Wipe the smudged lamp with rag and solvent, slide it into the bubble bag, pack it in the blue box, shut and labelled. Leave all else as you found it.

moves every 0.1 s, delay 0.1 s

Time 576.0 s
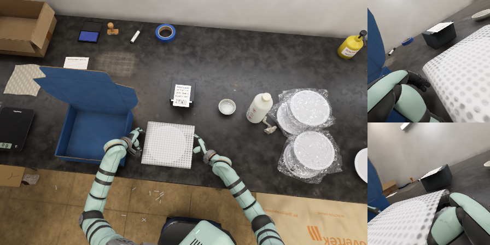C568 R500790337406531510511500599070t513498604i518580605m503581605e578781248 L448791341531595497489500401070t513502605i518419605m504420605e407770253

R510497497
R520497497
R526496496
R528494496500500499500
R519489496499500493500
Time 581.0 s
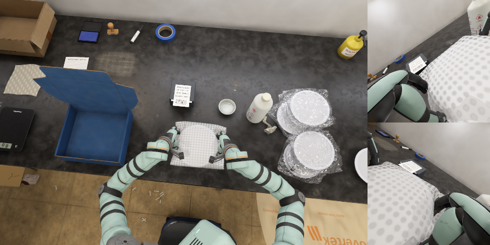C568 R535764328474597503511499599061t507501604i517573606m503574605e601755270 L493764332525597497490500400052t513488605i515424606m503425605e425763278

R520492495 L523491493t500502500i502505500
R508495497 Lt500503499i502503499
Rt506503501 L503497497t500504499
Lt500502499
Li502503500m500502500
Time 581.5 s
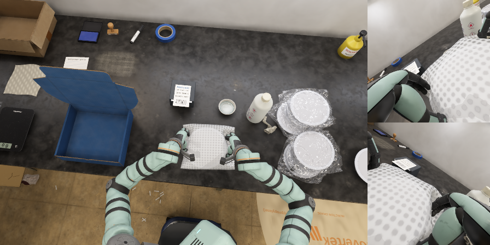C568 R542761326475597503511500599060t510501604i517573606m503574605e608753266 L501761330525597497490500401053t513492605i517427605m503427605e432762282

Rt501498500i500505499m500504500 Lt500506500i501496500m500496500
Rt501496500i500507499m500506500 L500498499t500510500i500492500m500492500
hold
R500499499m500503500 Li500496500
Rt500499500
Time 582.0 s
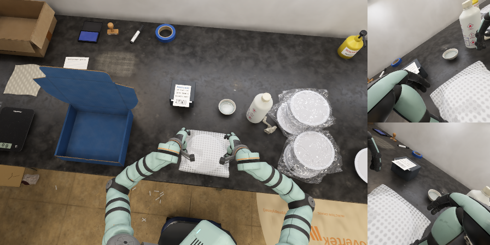C568 R542761326475597503511500599069t513499605i517580605m503580605e608753267 L501761330526597497489500401068t513501605i518420605m503420605e432762282

hold
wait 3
R503509497500501500500 L496509499500501500500
R506520494500502500500 L492520499500502500500
R508528492500502500500 L490528499500502500500
R509532491500503500500 L489532500501503500500
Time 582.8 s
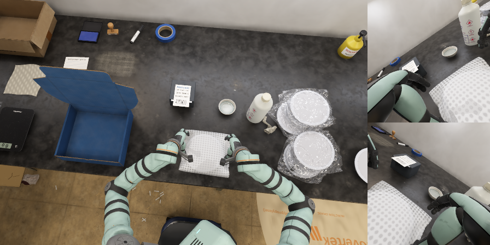C568 R544766325475597503512500599070t513498605i517580605m503580605e609756264 L499766330526597496488500401070t513502604i518419605m503420605e430764279

R507532493 L492532499
R503530496 L496530499500501500500
R501527498501501500500 L499527499
R499525499 L500524499
R499521499 L501520499
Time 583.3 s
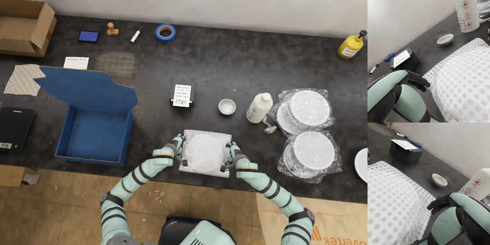C568 R547784323475597504516500599070t513498605i517580605m503580605e611764253 L496784330525597496485500401070t513502604i518419605m503420605e425771269

R498515499 L502516499
R494508500 L505509498
R490502500 L510502497
R489499501 L511500497
R491498501i501500501 L510500497
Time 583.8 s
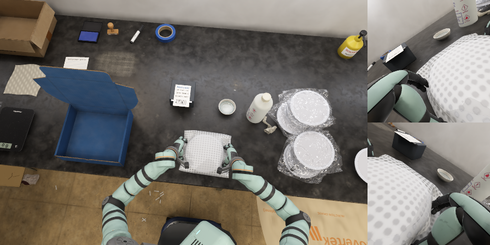C568 R544792323475597504516500599070t512498605i517580605m503580605e608767252 L498791330525597496485500401070t512502604i517419605m503420605e427774266

L508500498
R496499499i504499501 L505500498
R496499499t503500500i503497501 Lt505501501i504499501
Ri504497501 Lt506501501i505499501
Ri504496501 Lt507501500
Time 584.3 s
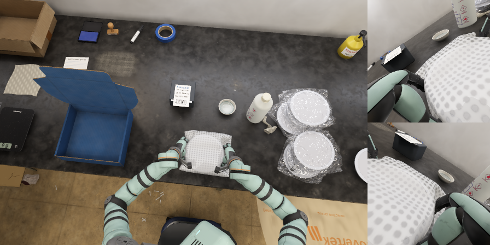C568 R542791323475597505517499599072t511497604i515583605m503580605e606768253 L500791330525597497485500401069t509501605i515420605m503420605e429774267

R496498499t504501501 L504500498i506499500
R495497499i505496501 L505498497t507501500
R495491499t505502501 L505493497t507501500i506499500
R496485499e500493509 L505486497t508502500i506499500
R496482499t503506501i504497501m500498500 L505482497i506499500
R496480499t503512502i502493501m500496500 L505480497i506499500
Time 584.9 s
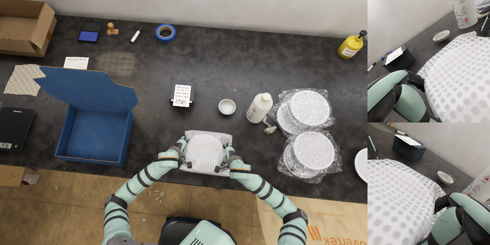C568 R542789323475597505517500599073t510496604i515581605m503580605e607767254 L500788330525597497486500401069t511501604i516419605m503420605e429773268

R495480498t503517501i502489501m500494500 L505480497t507502500i506499500
R495482498t504515501i502490501 L504481497t507502500
R495488499t505510501i503493501 L504487498i506500500
Rt506505501
R496497499t506503501i503495501 Lt508501500
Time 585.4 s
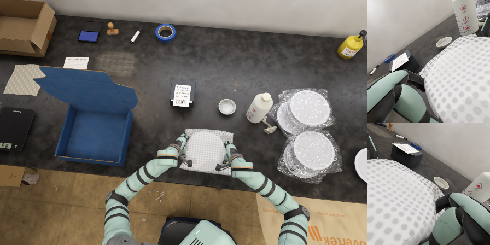C568 R542781323475597505517500599061t507504604i514579605m503575605e607764257 L500780330525597497486500401070t512502604i518419605m503420605e430771271

Rt506502501i503496501
R496497499t506501500i504497500m500501500 L505496497
R495491499t506500500 L504491497
R495485501500498500500i504498500 L504484497500500499500
R495480502500497500500i503497501m500499500 L504479498
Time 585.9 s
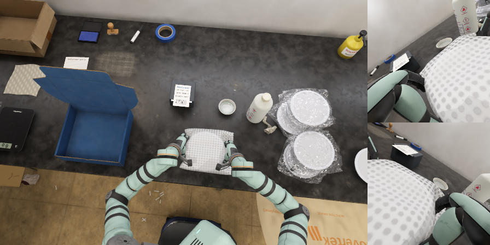C568 R542778324475597505516500599063t507501604i514578605m503575605e607764258 L500778330525597497486500401071t512503604i519419605m503420605e430771272

R496476502500497500500t506502501 L504475499500499500500
R495474502500497500500 L503474499500499500500t508500500i504500500
R495475502499497500500 L503474498500499500500
R495478502 L503477498
R496482501500498500500 L504481498500500500500i503500499
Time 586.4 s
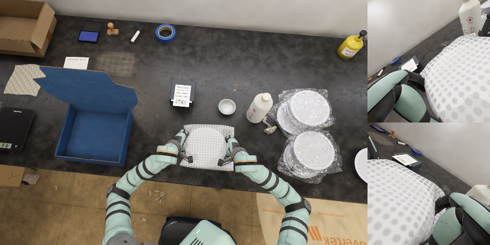C568 R542767326474597503513500599064t506500604i514579605m503575605e606758264 L499766330525597498489500401071t512503604i519420605m503420605e432767277

R496489500 L504488498500500499500t508499500
hold
Li503499500
hold
R496498498500499499500 Li503499501
hold
R496498498500499500500 B500502500
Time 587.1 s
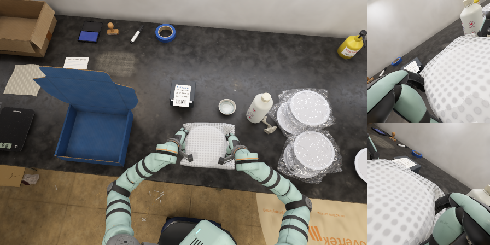C568 R542763326475597503512500599064t506500604i514579605m503575605e606755266 L499763331526597498490500401071t513503604i518419605m503420605e433765279

Lt508498501i503500500 B500503500
B500504500
B500505500
B500506500
Li503501500 B500507501
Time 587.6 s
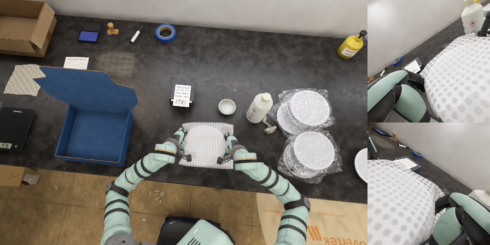C568 R540763327474597503512500599064t506500604i514579605m503575605e605755266 L498763331526597498490500401071t512503604i518419605m503420605e431765280

B500508501
Lt509497500 B500508500
Li502501501 B500509500
B500510500
B499510500
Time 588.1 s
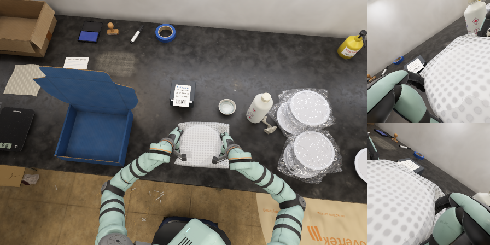C568 R535763327474597503511500599064t506500604i514579605m503575605e600755267 L493763331526597498490500401071t512502604i518419605m503420605e426765280

B499510500
Li503502500 B500510500
B500510500
Lt509496501 B500510500
B500510500
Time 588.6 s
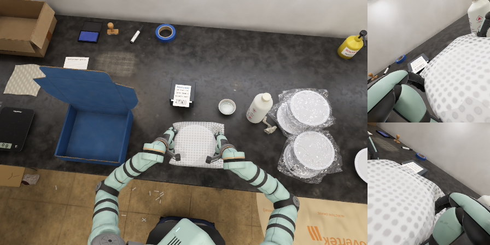C568 R530763327474597503511500599064t506500604i514579605m503575605e594755267 L487763331526597498490501401071t512503604i517419605m503420605e421765280

B500510500
B500509500
Lt509496501i503502501 B500508500
B500508500
B500507500
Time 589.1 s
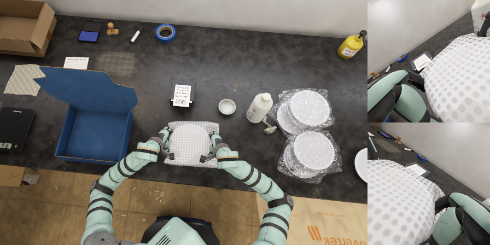C568 R524763328475597503511500599064t506500604i514579605m503575605e589755268 L482763332526597498490500401071t512503604i517419605m503420605e415765281

Lt509495501 B500506500
Li504503500 B500505500
B500504500
Lt510495501 B500503500
Li503503501 B500502500
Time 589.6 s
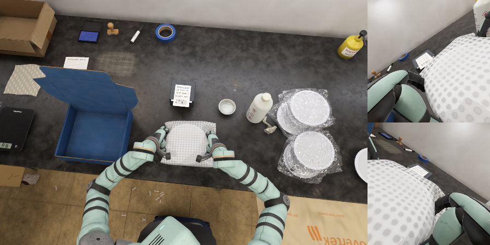C568 R521763328475597503511500599064t506500604i514579605m503575605e586755268 L479763332526597498490500401071t512503605i518419605m503420605e412765281

Ri504497501
Li503504501
B500502500
Lt510494501 B500503500
B500504500
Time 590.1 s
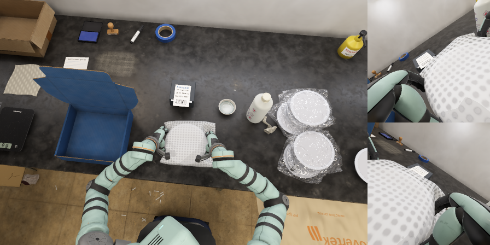C568 R521763328474597503511500599065t506500604i514580605m503574605e585755268 L478763332526597498490500401071t513503605i518419605m503420605e411765281

Lt510494500 B500505500
B500506500
B500507500
B500507500
B500508501
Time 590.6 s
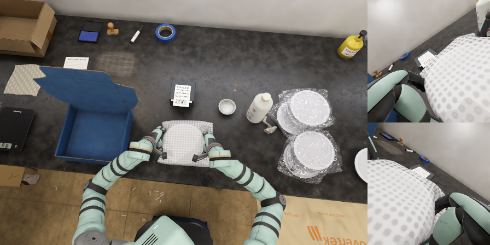C568 R518763329474597503511500599064t506500604i514580605m503574605e582755268 L475763333526597498490500401070t513502604i518419605m503420605e408765282

Lt509494501i503504501 B500509501
B499510500
B499510500
B500510500
Li503505500 B500510500
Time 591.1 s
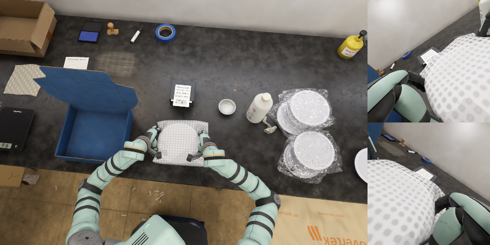C568 R512763329474597503511500599064t506500604i514580605m503574605e577755269 L470763333526597498490501401071t513502604i518419605m503420605e403765282

B500510500
B500510500
B500510500
B500510500
Lt509493501i503503501 B500509500
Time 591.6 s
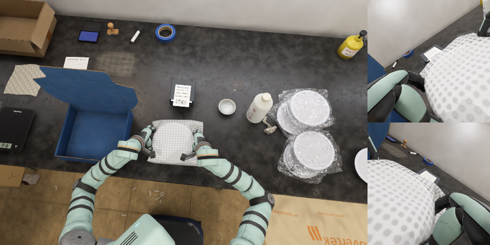C568 R507763330474597503511500599064t506500604i514580605m503574605e572755269 L464763334526597498490500401070t513502604i518420605m503420605e398765282

B500508500
B500508500
B500507500
B500506500
B500505500
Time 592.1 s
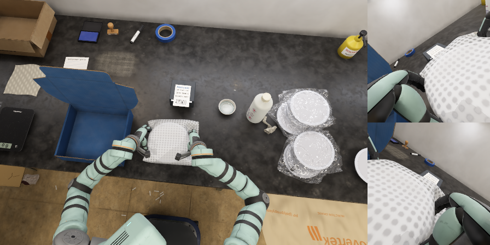C568 R502763330474597503511500599064t506500604i514580605m503574605e567755270 L460763334526597498490500401070t513502604i518419605m503420605e393765283

B500504500
B500504500
Li502504501
B501502500
B501507500
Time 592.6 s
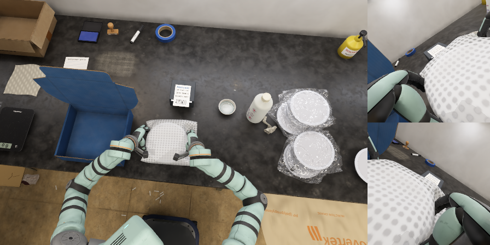C568 R501763330474597503511500599064t506500604i514580605m503574605e565755270 L458763334526597498490500401070t513502604i518419605m503420605e391765283

B500517500
B500528500
Lt509493502 B501538500
B500546500
Li503504501 B499553500
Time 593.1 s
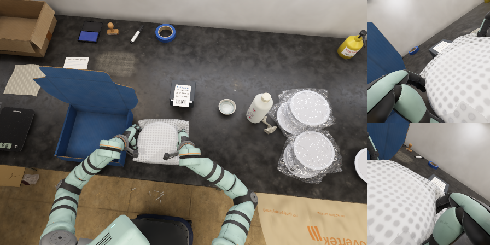C568 R489763331474597503511500599065t506500604i514580605m503574605e552755272 L446763335526597498490501401070t513502604i517419605m503420605e378765283

Rt506502501 B498558502
Lt505496501i502504501m500501500 B498562502
Lt502492501i500507501m500503500 B498565501
L503497498500500500500t502485501i500511501m500506500 B499565500
Lt503482501i501513501m500506500 B498564501
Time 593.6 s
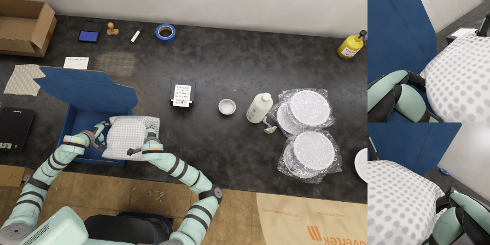C568 R455763335475597503511500599065t507500604i515580605m503574605e519755275 L413763339526597498490500400070t510502605i516419605m503421605e346765287

Lt504484501 B499559501
Lt505490501i502509501m500501500 B500555500
Lt506495501i502507501 B500548500
Lt506498500i503505500m500499500 B499539500
Lt506500500i503504500m500498500 B499529501
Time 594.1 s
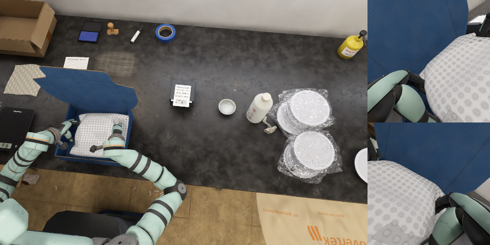C568 R421763337475597503511500599065t507500604i515580605m503574605e488755277 L379763341526596498491500400061t507497605i515422605m503426605e314765290

Lt506500500 B500519502
B501509501
hold
hold
Lt506499501
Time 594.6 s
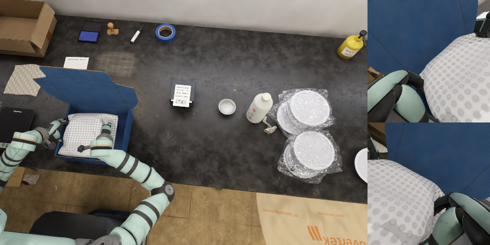C568 R413763338475597503510500599065t507499604i516580605m503574605e479756278 L371763342526597498491500400063t507499604i515423605m503425605e306764291

L503497497i503502501
hold
Lt506499500
Li503502500
hold
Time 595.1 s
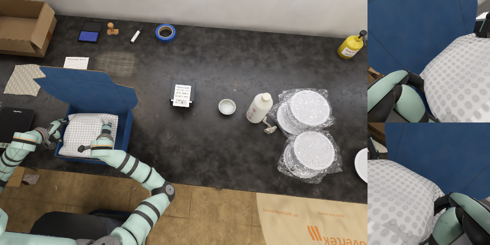C568 R413763338475597503510500599065t507499604i516579605m503574605e479755278 L371763342526597498491500400064t507500604i515423605m503424605e306764291

Ri502497500
R498499500 L504498499m500501500
R499503505 L505502505
R501507512500499500500 L507507512500502500500
R502512516 L508513516
R502517517500500500500 L508517518499502500500i502503501
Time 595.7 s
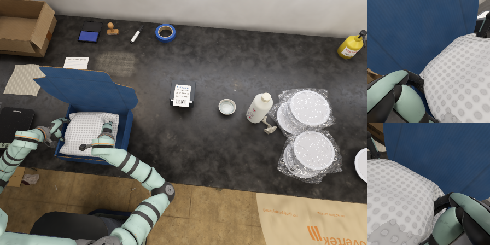C568 R414765340475597503510500600065t507499604i515579605m503574605e479756278 L372765344526597498490500400063t508499604i515423605m503425605e306764291

R500522513 L507521514
R499526507 L505524507
R498528502 L504527501t505498501
R498528500 L504528499i503502500
R498526499 L505524499
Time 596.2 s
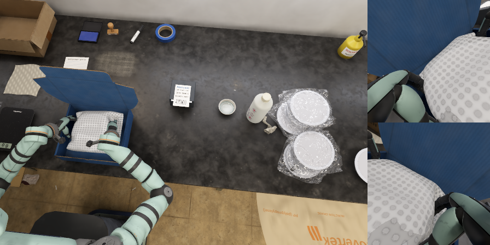C568 R415778346475597502510500599065t508499604i515579605m503574605e477761275 L373778351525597496489499401064t508500604i515423605m503425605e307768288

R498521499 L504520499
R498515499 L504514498
R497510499 L504510498
R498505499 L504505499
R498501500
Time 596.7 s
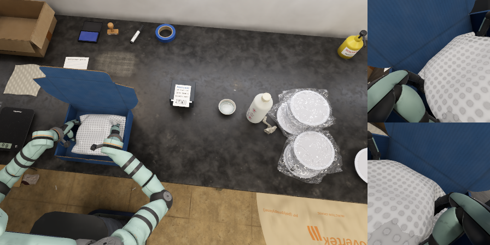C568 R415789346475597503510500599065t508499604i515579605m503574605e476765271 L373789351525597497489500401063t508500604i515423605m503425605e306771284

hold
hold
R501499499 L502500499
R505499499 L499499500
R508496499 L496497500
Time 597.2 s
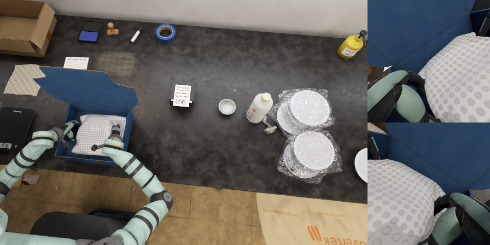C568 R415790346475597502510500599065t509500604i516579605m503574605e477765271 L373789351525597497489500401063t509500604i516423605m503425605e306771283

R509491499 L494492500
R508477499 L495479500
R506463500 L497468500
R504458500 L499464499t500504500i500495500m500494500
R504457499500500501500t501496500i500504500m500506500 L499465497500500500500
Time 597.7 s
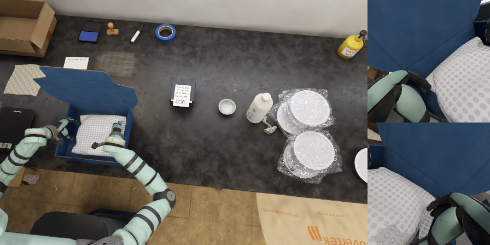C568 R419778346475597503510500600061t512502605i517577605m503574605e480761272 L370779351526597497489500401061t513498605i518425605m503425605e304769286

R506455499500500504500 L498467493500500499500
R508454498500500506500t500497500 L498469487500500497500i500498500
R509453497500500508500 L498473478499500495500
R510454497501500509500 L498477472499500494500
R509460498501500508500 L497481473499500494500
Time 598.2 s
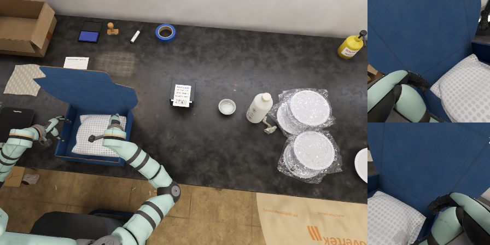C568 R422752345465594504510500599070t513498605i518580605m503580605e484750278 L369763343532595497489500401071t512502605i518419605m503419605e302764289

R507468498501500506500 L498485477499501495500
R504482499500500503500 L500492486499501497500
R502495500
L501499500499500500500
hold
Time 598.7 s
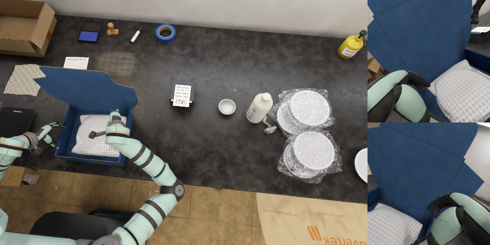C568 R424741344458591504510500599070t513498605i518580605m503580605e488744279 L368758335537593496488500401071t512502605i518419605m503419605e298764287

hold
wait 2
R501500500 L502500501
R502501501
hold
R501499500
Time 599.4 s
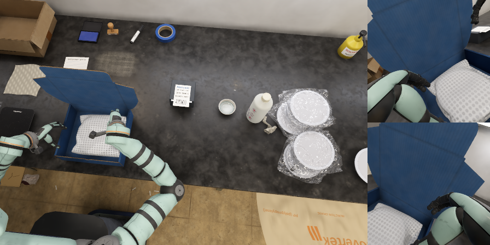C568 R424742344458591504510500599070t513498605i518580605m503580605e488744279 L368758335537593496488500401071t512502605i518419605m503419605e298764287

hold
hold
R501487501504500500500t500505500i500494500m500494500 L509502495t500495500i500505500m500506500
R501473502508500500500t500510500i500488500m500489500 L518504489t500490500i500511500m500511500
R501463503511500499500t500511500i500487500m500488500e497488509 L524504485500500501500t500489500i500511500m500512500
R500458503513500498500t500510500i500488500m500488500e495487511 L528505482t500490500i500511500m500512500
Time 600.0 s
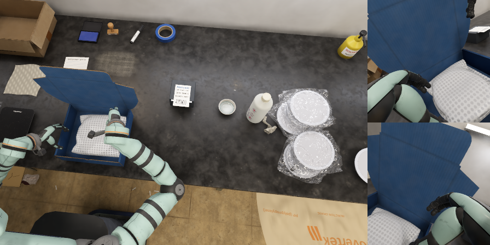C568 R424736345458590510510494599059t513503605i517574605m503575605e488742280 L372759333537593496489500401060t512498605i518425606m503425605e301765288

R499456504514500499500t500510500i500488500m500488500 L529506482500500501500t500490500i500511500m500512500
R499456506514500499500t500509500i500493500m500490500 L529506482500500501500t500490500i500512500m500511500e523507500
R498458510513500498500t500510500i500495500m500495500 L529506481500500501500t500490500i500506500m500505500
R496461516512500498500t500502499 L529507481500499501500t500500499
R492464525511500498500t501512497i500489498m500494499 L529507482t501492498i500508498m500504499
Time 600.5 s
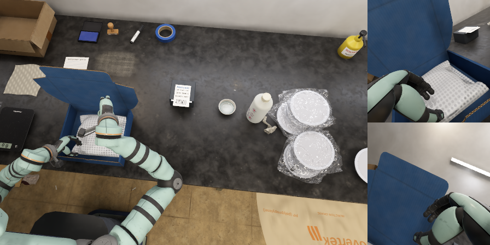C568 R423712349462586532510469595029t513518605i517559605m503558605e486733286 L387763323535593496489500401028t512482605i518441606m503442605e313768289

R490467532510501497500t500501500i500499500m500499500 L527508484500500501500t500498500i500502500m500502500
R489468535510501497500t501512498i500494499m500496499 L520510489t500494499i500504499m500502499
R489470535510501498500t500498501i500504501m500502500 L514512493t501484496i499509497m501505498
R490477531509501498500 L509514496t500499500i499500500m501500500
R493486525508501498500t499495501 L507515498t500505501i500495501m500498501
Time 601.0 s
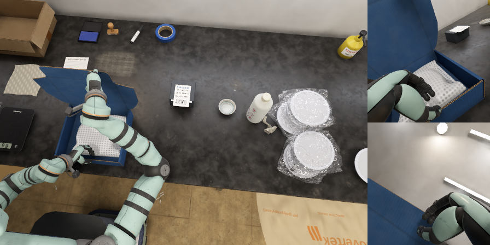C568 R418693367466581548508452587014t513527603i517553605m503555605e474722295 L399768316534594496490500401014t513473603i518448604m503446604e322771287

R497499516505501499500 L506515499t499508502
R500510508 L505515499
R502517504 L505513499
R502519503 L504510499
R501516502 L503505500
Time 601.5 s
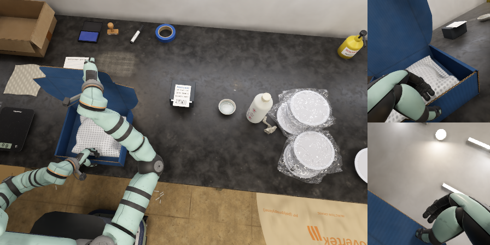C568 R415694375468578554508445583022t513522604i517557605m503557605e470723297 L402777315534594496490500401021t513478604i518444605m503444605e321772285

R501513502
R501507501
hold
hold
Rt500503500i500497500m500498500 Lt500498500i500501500m500503500
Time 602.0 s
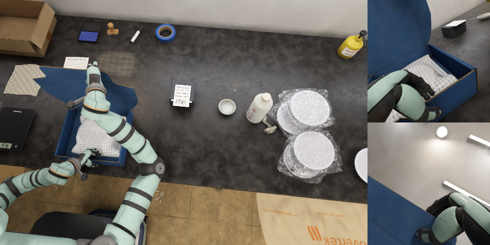C568 R415700376468578554508445583022t513522604i517557605m503557605e471727296 L403778315534594496490500401022t512478604i518444605m503444605e321773285

Rt500505500i500495500m500496500 Lt500495500i500504500m500505500
Rt500505500i500494500m500496500 Lm500505500
Rt500504500i500494500m500496500 Lt500496500i500504500m500505500
Rt500504500i500494500m500495500 Lt500496500i500504500m500505500
Rt500504500i500494500 Li500504500m500505500
Rt500504500i500494500m500495500 Lt500496500i500504500m500505500
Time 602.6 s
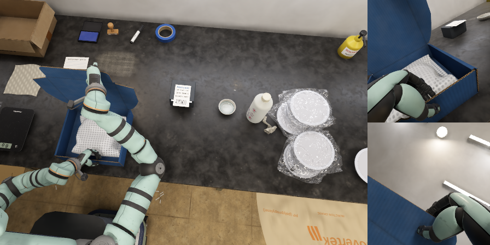C568 R415700376468578554508445583011t513528604i517550606m503552605e471727296 L403778315534594496490500401011t513473604i517448605m503450605e321773285

Rt500499500i500499499m500495500 Lt500496500i500504500m500505500
Rm500495500 Lt500496500i500504500m500504500
Rm500495500 Lt500501500i500504500m500501500
Rt501515495i499489497m501498498 Li500505500
Rt502526489i499481493m501495496 Lt501493498i500503499m500504498
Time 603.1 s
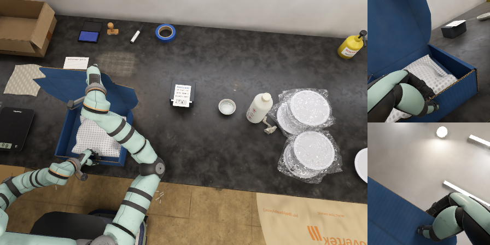C568 R415700376468578554508446583005t513528605i518547605m503544605e471727296 L403778315534594496489500401002t513469605i518455605m503456606e321773285

Rt504533483i498476488m501493495 Lt502480492i499510495m501508496
Lt504470485i499516490m501511494
Lt504469483i499518489m501512493
hold
hold
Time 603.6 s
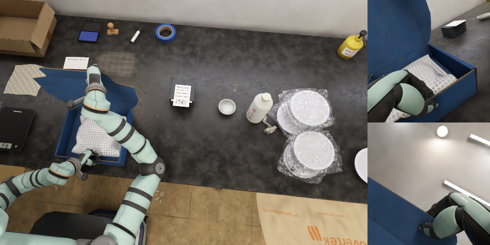C568 R415700376468578553508446584000t514532604i518543605m504542603e471727296 L403779315534594496489500401000t513466604i517457604m504457605e321773285

hold
hold
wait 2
R501498498509500499500
R501498495516500499500
R501499492518500498500
